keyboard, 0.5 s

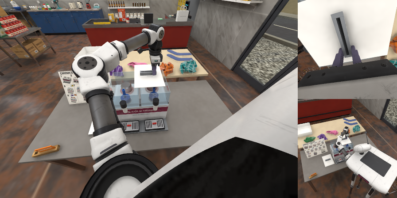R 33 369 570, -1 100 1, -10 -1 100, 24. Base. Camera 742, 0 75 67, 100 0 0

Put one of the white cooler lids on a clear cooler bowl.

> d1 f2 s1 x24
